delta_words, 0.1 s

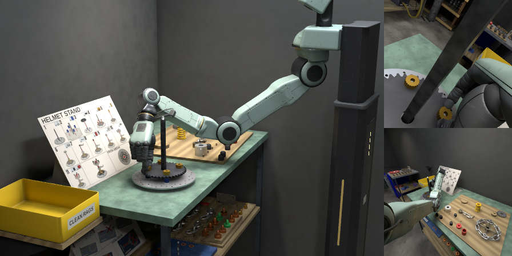R -166 698 1958, 7 100 -6, -28 -4 -96, 8, tips 19 37 148, 21 75 149, 8 53 79, -13 49 71. Camera 763, 0 27 96, 100 0 0

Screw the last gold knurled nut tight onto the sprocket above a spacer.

R up 1 away 1 cw 12 close 8t501508498i501493498m500500501r500499500
